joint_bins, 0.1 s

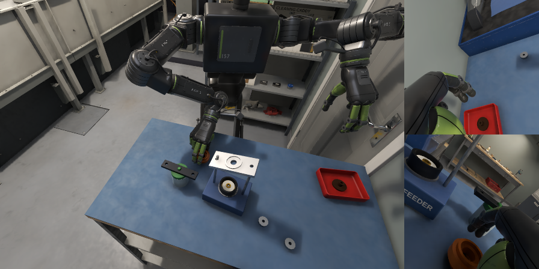R joints 89 25 -124 121 27 -100 135, 460 -140 28, 31 -13 -94, 85 -41 33, 66, tips 16 9 125, 24 90 126, 7 90 125, -10 41 59, -22 41 53. L joints 119 54 -101 112 76 -83 69, 500 236 273, -1 0 -100, -98 -20 0, 74, tips 15 -2 124, 24 -91 126, 7 -91 126, -10 -40 66, -21 -39 59. Torso joints 459. Base. Camera 908 -154 639, -67 2 -74, 0 100 2

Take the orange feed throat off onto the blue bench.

128 128 128 128 128 128 128 217 128 127 128 128 128 128 128 128 128 128 128 128 128 128 128 128 128 128 128 128 128 128 196 128 128 128 128 128 128 128 128 128 128 128 128 128 128 128 128 128 128 128
